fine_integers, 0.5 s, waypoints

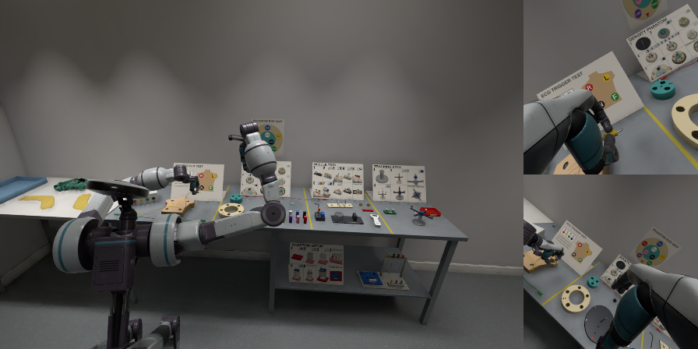R 472 -565 462, 0 0 -100, 100 0 0, 119, tips 21 -13 152, 30 130 154, 6 130 155. L 736 -230 159, 10 -11 -99, -98 18 -12, 0, tips 25 -44 133, 27 -69 136, 9 -56 79. Base. Camera -897 -499 949, 92 -11 -38, -12 -99 1
47185,-56530,46240,22196,22218,52,11900,2127,-1348,15194,2995,12956,15361,573,13024,15452,73565,-23005,15878,-19869,24073,-2311,0,2469,-4385,13331,2727,-6874,13557,866,-5639,7859,0,0,0

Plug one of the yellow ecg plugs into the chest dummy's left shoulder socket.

47231,-56519,46235,22197,22224,66,11900,2125,-1344,15195,2996,12954,15362,572,13023,15453,72577,-26811,6091,-20148,24226,-627,0,2550,-5077,13021,2926,-6173,13159,868,-5637,7870,19,4,2
